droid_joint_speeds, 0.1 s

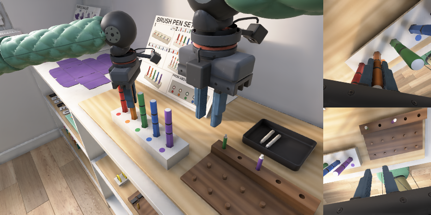R joints 119 29 -96 121 -64 84 -80, 552 27 211, 0 0 -100, -19 -98 0, 24. L joints 92 65 -79 126 98 -99 0, 605 304 115, 0 -1 -100, -88 -48 0, 17. Torso joints 490. Camera 277 -103 435, 62 55 -56, 63 -78 -6

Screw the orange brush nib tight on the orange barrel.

[0.01, 0.00, 0.01, -0.02, 0.02, 0.02, -0.01, 0.78, 0.12, 0.02, -0.10, 0.01, 0.02, 0.06, -2.10, 0.90, -0.017]
